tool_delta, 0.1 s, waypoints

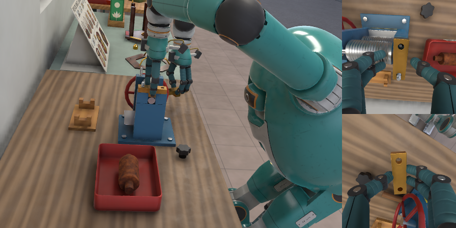R 84 507 1247, 2 100 -3, 59 -4 -81, 17, tips 0 -17 144, 12 18 146, -12 18 146. L -1 412 1008, 0 100 4, 10 4 -99, 44, tips 0 29 145, 12 -31 147, -12 -32 147. Base. Camera 590, 5 44 90, 99 -12 0

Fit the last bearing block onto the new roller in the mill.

R500500494500499500485t500528484i500476490m500475489 L500500500499500499501t500500500i500500501m500501500 B500500500
